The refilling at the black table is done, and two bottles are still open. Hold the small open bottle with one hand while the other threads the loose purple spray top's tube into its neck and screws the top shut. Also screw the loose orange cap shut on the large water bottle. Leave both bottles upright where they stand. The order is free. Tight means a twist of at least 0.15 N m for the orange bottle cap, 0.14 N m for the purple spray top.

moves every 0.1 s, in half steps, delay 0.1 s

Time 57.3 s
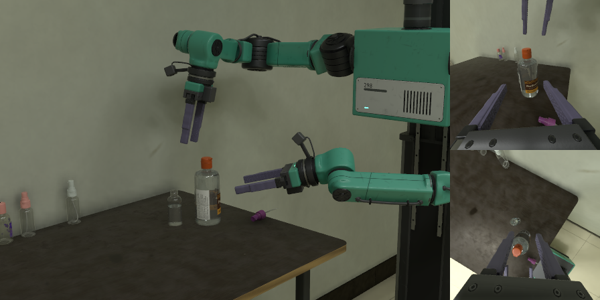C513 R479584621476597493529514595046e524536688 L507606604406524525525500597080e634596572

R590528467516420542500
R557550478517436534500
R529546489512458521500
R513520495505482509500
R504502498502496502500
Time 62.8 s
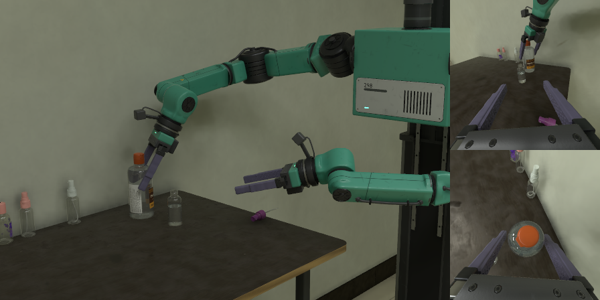C513 R443611625452587485469500595080e522543684 L508606603406525524525500597080e634596572

R527452507 L562508462497494492500
R537440510 L581512450497492488500
R543440508 L590514445497492486500
R548450501500496498492 L586514446497492486500
R558478482500488498500 L567512458497492490500
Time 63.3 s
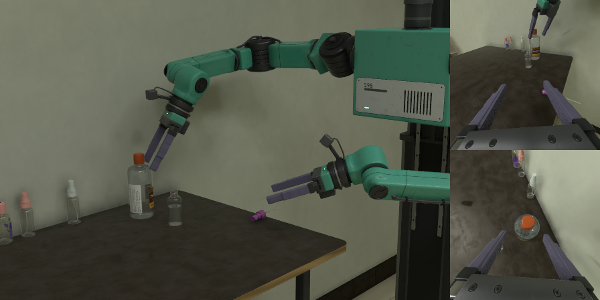C513 R452598627452586484469500595080e526536690 L527610592408535518519500598080e652596573

R568510465500482498500 L543508472499494494500
R575534453500478500492 L522504486500498496500
R576542447500476500500
R563534456500480500494
R543522472500486500500
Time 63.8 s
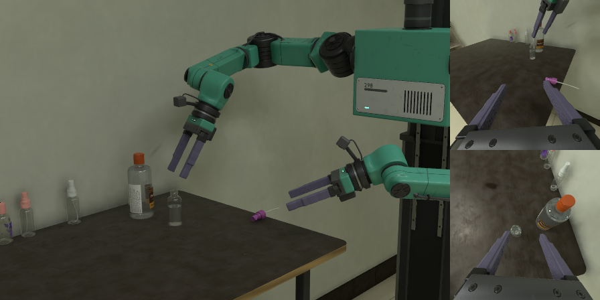C513 R470604616456587476452500588058e528534693 L534611586409539515516500599080e661594572

R522510486
R508502497
hold
hold
R494512495
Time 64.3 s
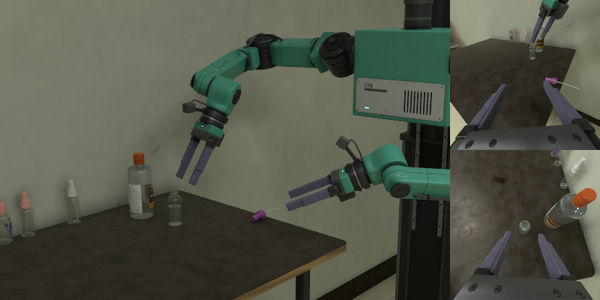C513 R474606614457587474448500586058e527534693 L534611587409539515516500599080e661594572

R489528491
R481544486
R476552483
R479548486
R483538488e488520479
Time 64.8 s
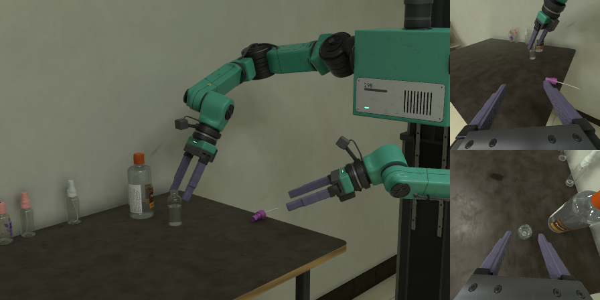C513 R469617610457587474448500586058e524541688 L534611586409539515516500599080e661594572

R489524493
R494510495
R500504498
hold
R502498500
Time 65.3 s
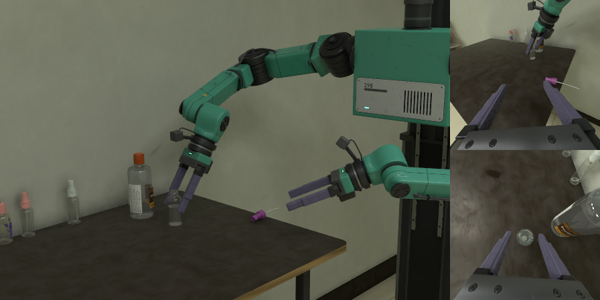C513 R466622609457587474448500586058e522544684 L534611587409539515516500599080e661594572

R502498500500500500492
hold
hold
R502498500500500500492
hold
R502498500500500500492
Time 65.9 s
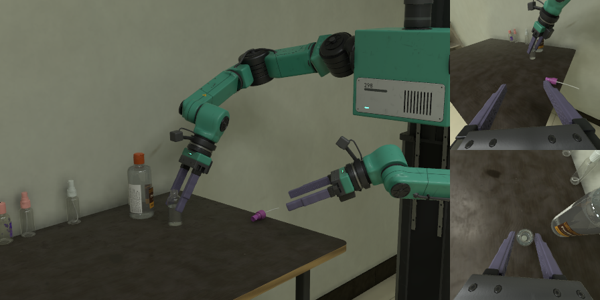C513 R466622609457587474448500586042e522544684 L534611587409539515516500599080e661594572

hold
R502496500500500500492
hold
hold
hold
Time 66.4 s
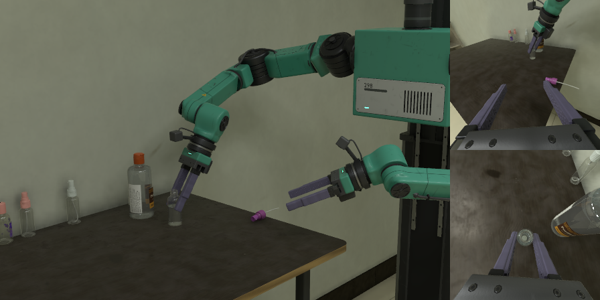C513 R466622609458587474448500586033e522544684 L534611587409539515516500599080e661594572

R502498500500500502492
hold
hold
hold
R502488500
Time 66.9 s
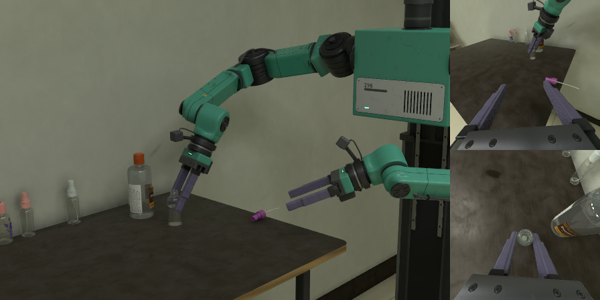C513 R466622609457587474448500586032e522544684 L534611587409539515516500599080e661594572

R504480496
R512474485
R523474468
R540484444
R552492421
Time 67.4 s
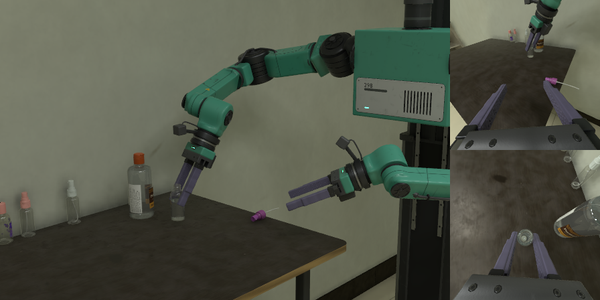C513 R470617604457587474448500586032e522544684 L534611587409539515516500599080e661594572

R557496413500500500500
R559498413
R559498415
R554500421
R538512444
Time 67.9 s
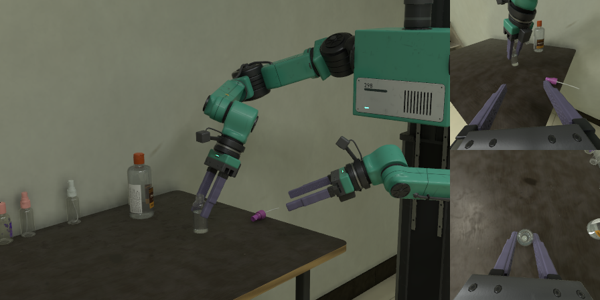C513 R485617580457587474448500586032e518553669 L534611586409539515516500599080e661594572

R523522470
R511522489e499504486 L502498500
R504516498500500500522
hold
hold
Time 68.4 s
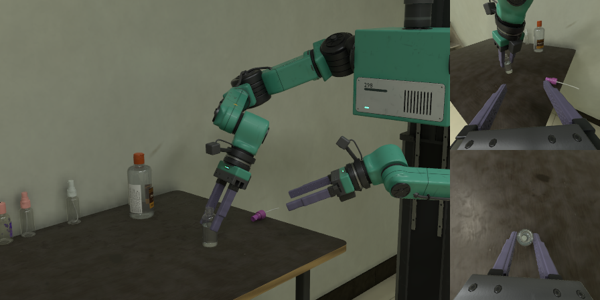C513 R489622574457587475448500586050e517557661 L534611586409539515516500599080e661594572

hold
hold
hold
hold
R508486505 L491502487500498500500
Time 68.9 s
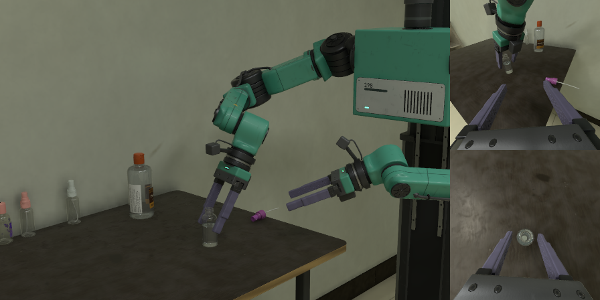C513 R489622574457587474448500586054e517557661 L535611586409539515516500599080e661594572

R513472509 L479506470500496500500
R523456514 L461508448500496500500
R532444519502498498500 L445514432500494500500
R535452528509496491500 L432516441500492500500
R536470538520494482492 L421516464500492500492
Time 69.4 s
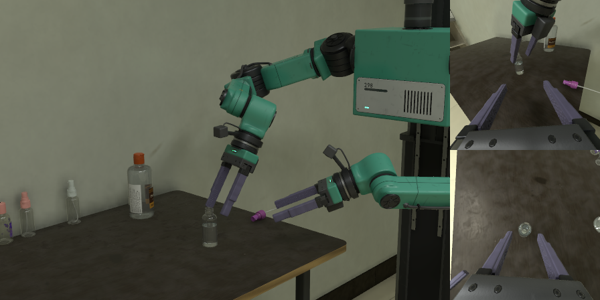C513 R494612578459587475447499585054e517553664 L524614574409539511512500599080e653595567

R537492548531492473500 L412516491498492500500
R539510556538490464500 L410516511498492502492
R538516558540486458496 L430512519500492500500
R540516558539486456500 L456506518500496500495
R542516559537486455500 L481500510
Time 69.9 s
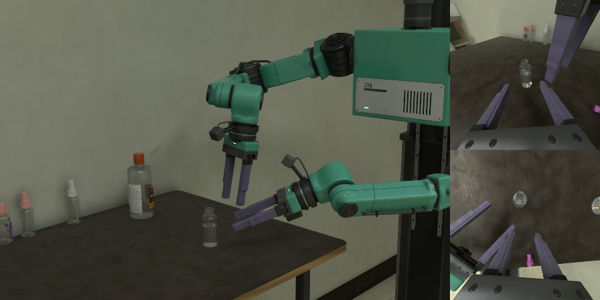C513 R504613592489599501438492578042e516552663 L502619574408539505505500600060e631595570

R543516557537486455500
R541516556535486455500
R537514554530488457500
R528510541524490466500
R519506528516494478500e498498482
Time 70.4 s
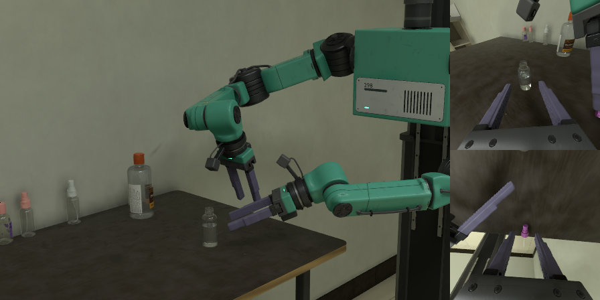C513 R514617607527591532426498567042e516555657 L501619574408539505505500600060e628594571

R511502513507498489500e497492492 L502498500
hold
hold
hold
R508510505 L484506500
R513522511 L466514501500498500500
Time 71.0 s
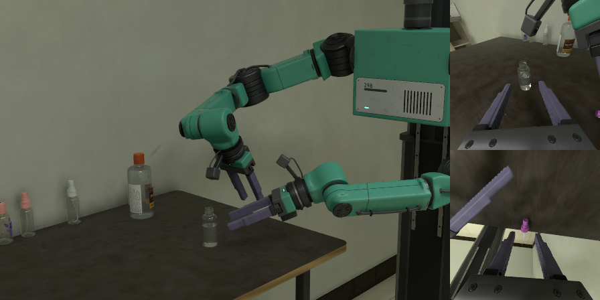C513 R515618609533587537425500566042e516554655 L500619574408539505505500600060e628594571

R516534518 L456518502
R518540520 L451520503500500500500
R520538518 L457518504
R517530514 L466514503
R511520511 L478508500
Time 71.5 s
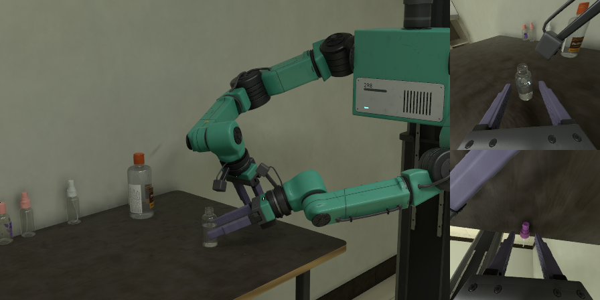C513 R519627614533587537425500566042e517557659 L488624575408539505505500600060e615588568

R507512507 L488504499
hold
R502500500
R502498500
R502498500500500500492 L502496500500500500492
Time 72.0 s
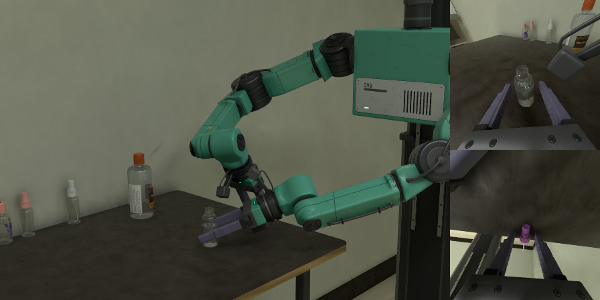C513 R521631615533587537425500566042e518558660 L485626575408539504505500600060e610584566

hold
R502498500500500500492
L504498500500500500492
R502498500500500500492
L504498500500500500492
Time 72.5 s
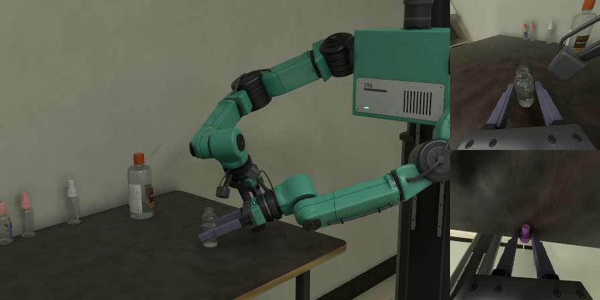C513 R521631615533587537425500566022e518558660 L484626575408539504505500600044e609584566

R502498500500500500492
L502496500500500500492
R502498500500500502492
L504496500500500502492
L504496500
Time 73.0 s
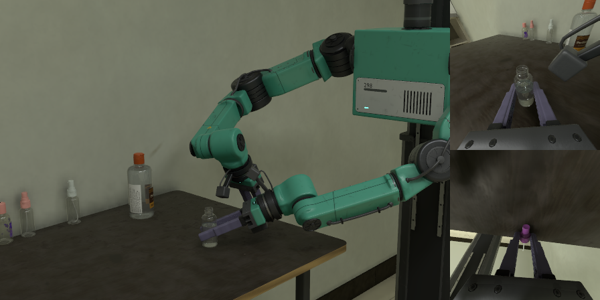C513 R521631615533587537425500566022e518558660 L484626575408539504505500600032e609584566

L504496500500500500492
L502496500
hold
hold
hold
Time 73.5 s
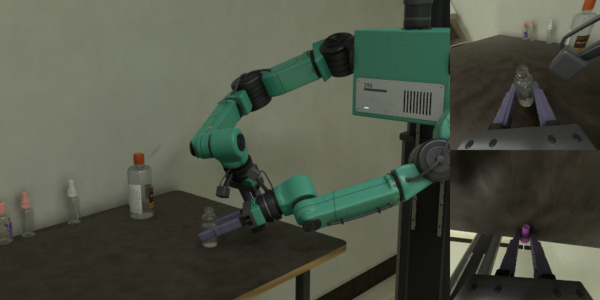C513 R521631615533587537425500566022e518558660 L484626575408539504505500600032e609584566

hold
hold
L504496502
hold
L504496500
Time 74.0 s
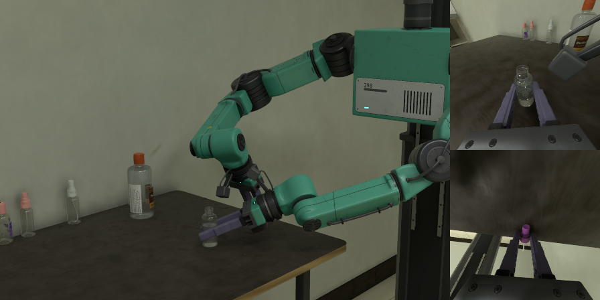C513 R521631615533587537425500566022e518558660 L484626575408539505505500600032e609584566

hold
L504496500
R502496500
R502484500
R502470498498500500500
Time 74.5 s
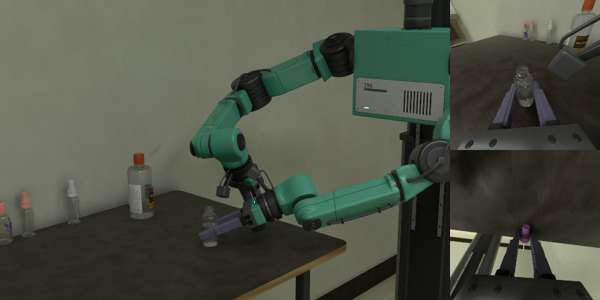C513 R521630615533587537425500566022e518558660 L484626575408539504505500600032e610584566

R497454492490498497500
R491438485477492494500
R483430472459486492500
R476428463443480490500
R472428459436478494500
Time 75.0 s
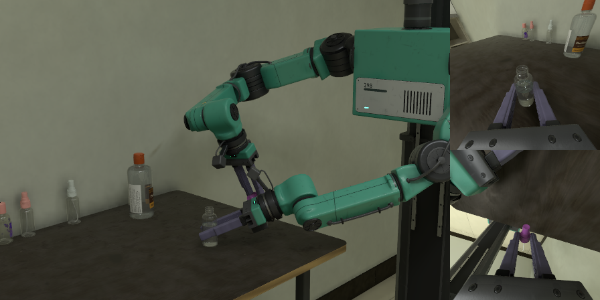C513 R517615610535592518420519557022e517552667 L485626575408539505505500600032e610584566

R472426457434476497500
R472426455433476503500
R470428455433478507500
R469434453435480511500
R467442450434480515500
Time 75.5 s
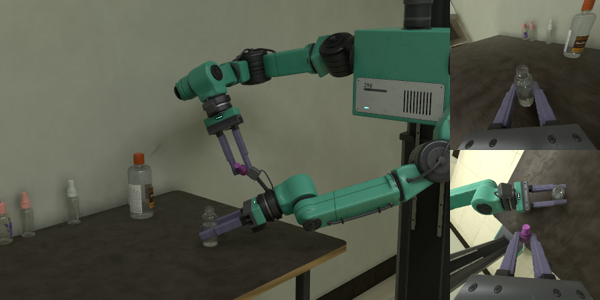C513 R509596598534588468411541518022e520544681 L485626575408539505505500600032e610584566

R461458444435482522500
R458470437435484526500
R453482433437488530500
R449492430438492532500
R456502439447494529500
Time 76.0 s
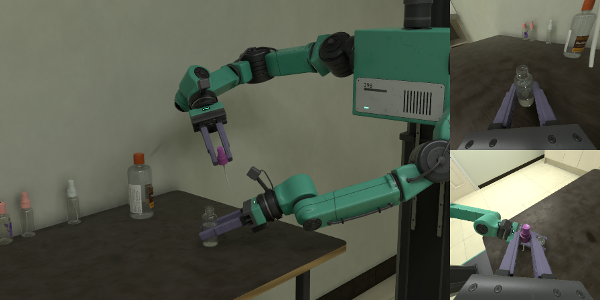C513 R496587582525563426403519484022e523543686 L485626575408539504505500600032e610584566

R467510452459498524500
R483514474478500516500
R499514492
R506508499
hold
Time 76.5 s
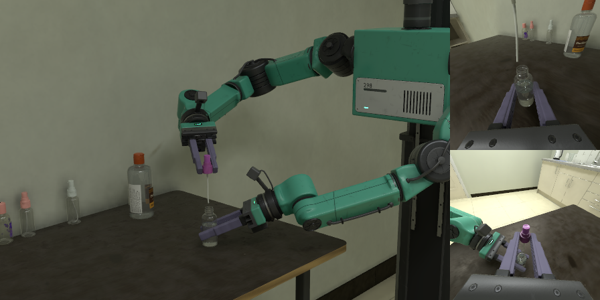C513 R490589574518546413402500479022e523552683 L484626575408539505505500600032e610584566

R504500500
hold
hold
hold
hold
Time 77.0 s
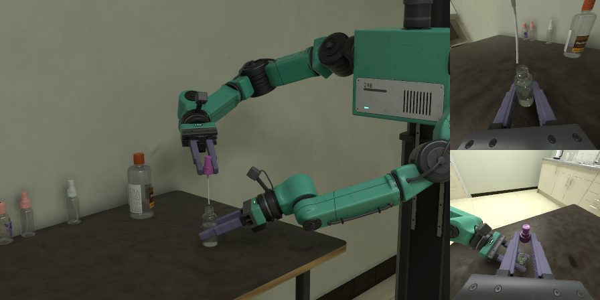C513 R490590574518546413402500479022e523552682 L485626575408539504505500600032e610584566

R504498500
hold
R504498500
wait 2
R504502504
R503508510
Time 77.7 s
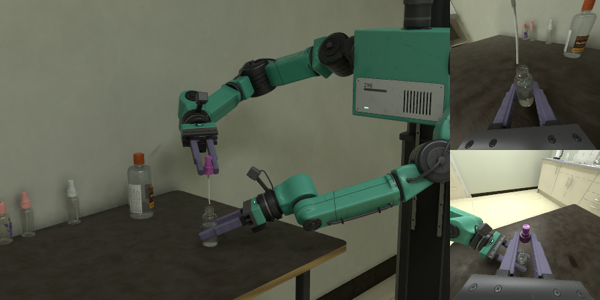C513 R490590574518546413402500479022e523552683 L485626575408539504505500600032e610584566

R503520508
R504530504
R502542498
R503548494e499522486
R505550494e500522484
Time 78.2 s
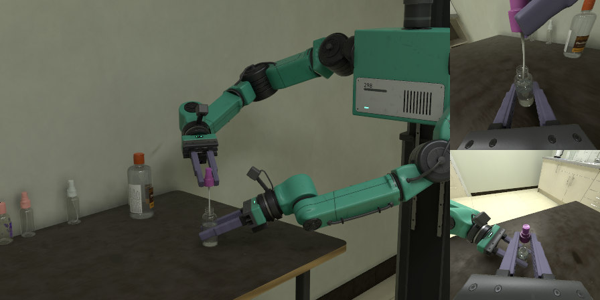C513 R490598575519546413402500479022e524554682 L485626575408539504505500600032e610584566

R504546496
R502534498
R502520498
R504508500
hold
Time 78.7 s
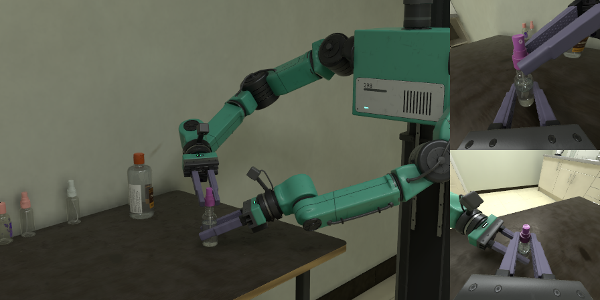C513 R490608574519546413402500479022e525560679 L484626575408539504505500600032e610584566

R502498500
hold
hold
hold
R500496500
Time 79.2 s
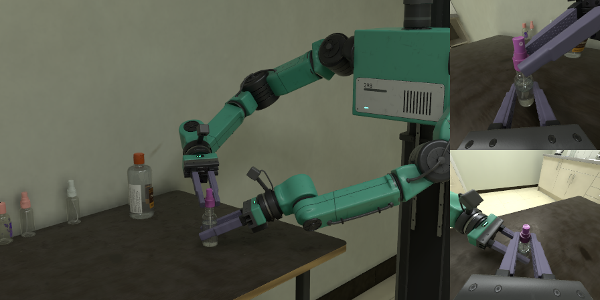C513 R490608574518546413402500479022e525560679 L484626575408539504505500600032e610584566

R500500500
R502502498
R504504500498506500500
R502504500500514500500
R502504500500524500500
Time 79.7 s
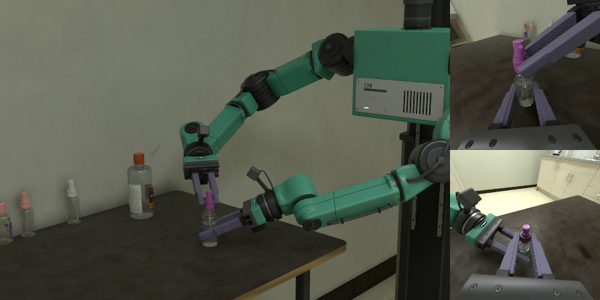C513 R490609574516546412402500483022e525560679 L484626575408539505505500600032e610584566

R502504500500530502500
R500502500500532502500
R500500500500530500500
R502498500500518500500
hold
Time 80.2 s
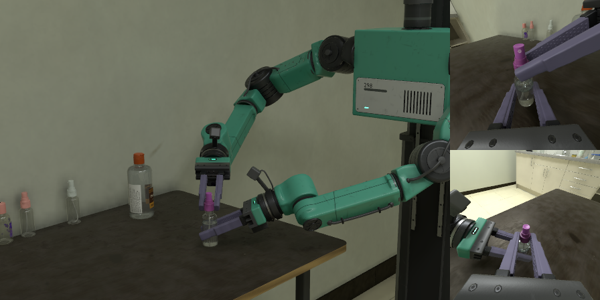C513 R490611574492546412400500509022e528558686 L485626575408539504505500600032e610584566

R502498500
hold
hold
R504502500
R504506500500500500514
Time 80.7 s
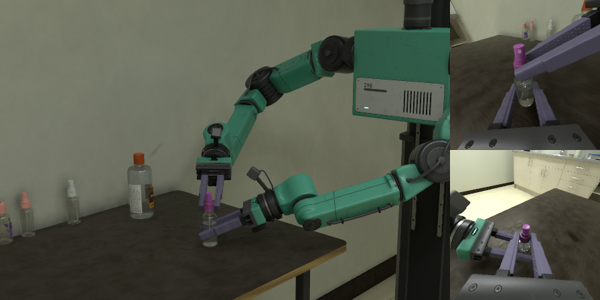C513 R489610574492546412400500509022e529558686 L484626575408539504505500600032e610584566

R502504500
hold
hold
hold
R504498498510498501500
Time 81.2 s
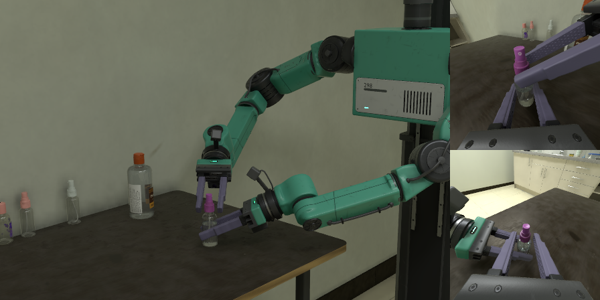C513 R489612574492546412400500509036e529559686 L485626575408539504505500600032e610584566

R504498498520494500500
R504498500530490499500
R504500502538488500500
R502500504542486500500
R502502504552478503500
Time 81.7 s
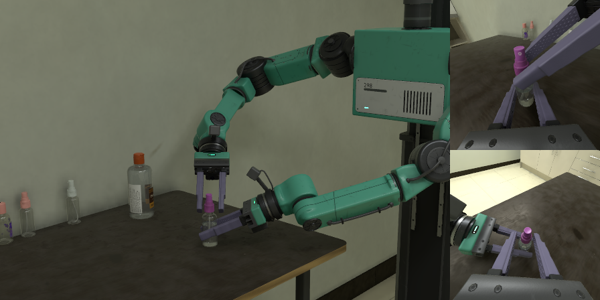C513 R490612573498566425400498501036e522550681 L484626575408539504505500600032e610584566

R502500504559468508500
R500498504561458512500
R502498504559448516500
R504496502554438522500
R504496500550428527500
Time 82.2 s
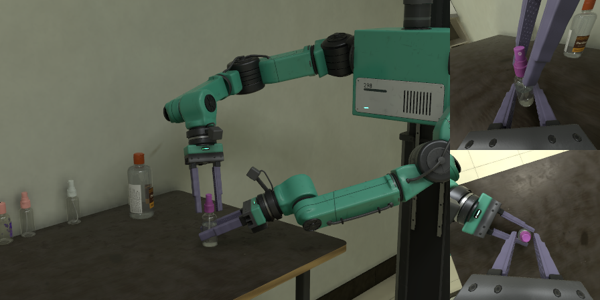C513 R489613575508595471407496463036e514547660 L484626575408539504505500600032e610584566

R506496501540416524500
R506496501526406517500
R504496500513400509500
R504498500504396504500
R504498498500394500500
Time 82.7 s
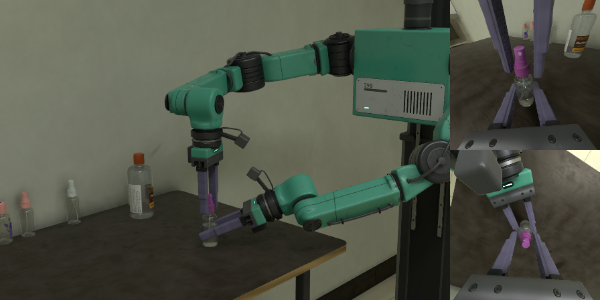C513 R489612575500600500467500405036e514544643 L485626575408539505505500600032e610584566

R504498498500394500500
R504498498500394500500
R502498500500402500500
R502498500500426500500
R504498500500452502492
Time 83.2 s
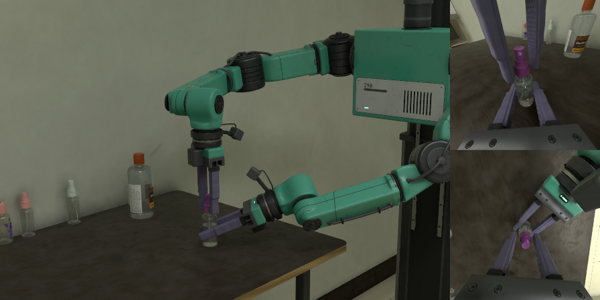C513 R489612575500600500558500419036e514543642 L484626575408539505505500600032e610584566

R504498500500476502500
hold
R502498500500500500492
hold
R502498500500500500492
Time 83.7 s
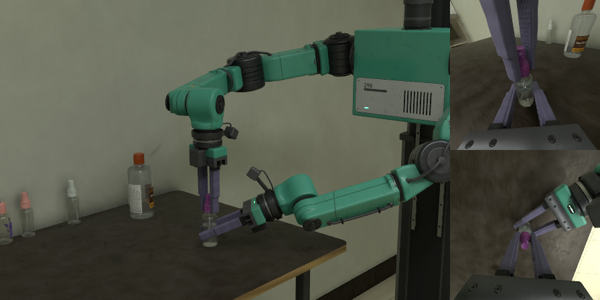C513 R490613575500600500570500429022e514543643 L484626575408539505505500600032e610584566

hold
hold
R504498500500506500500
R502498500500526500500
R502498500500550500500
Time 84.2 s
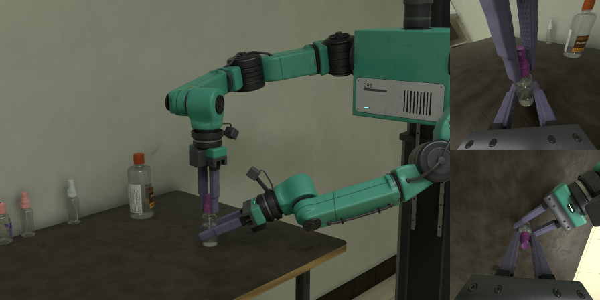C513 R490613575500600500567500426022e514543643 L484626575408539505505500600032e610584566

R502498500500578500500
R502498500500598500500
R502498500500606500500
R502498500500610500500
R504498500500610500500
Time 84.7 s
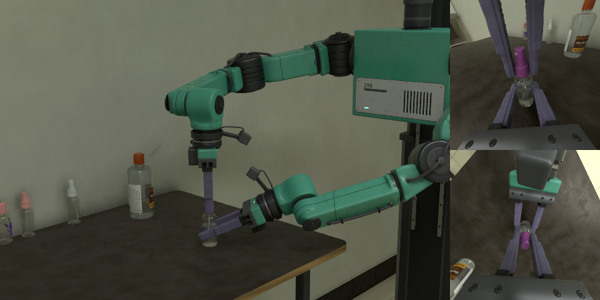C513 R490613575500600500491500400022e514544642 L484626575408540505505500600032e610584566

R504498502500610500500
R504498502500610500500
R502498502500610500500
R502500500500610500500
R502500500500610500500
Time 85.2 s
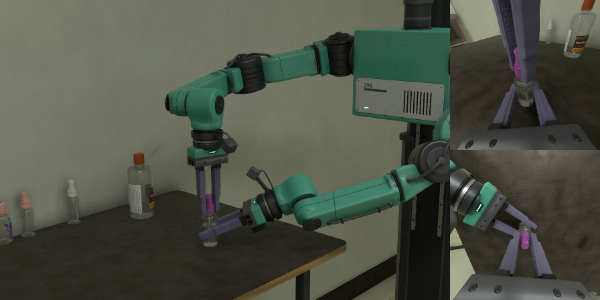C513 R490613575500600500409500458022e514545643 L484626575408539505505500600032e610584566

R504498502500608500500
R504498502500608500500
R504498502500610500500
R504498500500610500500
R504500500502610500500
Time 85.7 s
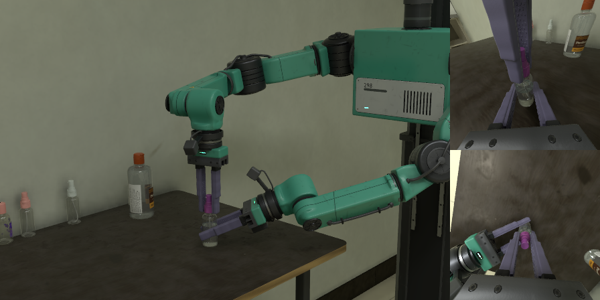C513 R489613575500600499417500556022e514545643 L485626575408539504505500600032e610584566

R504500500500610500500
R502500500500610500500
R502498502500610500500
R504498502500610500500
R504500500500608500500
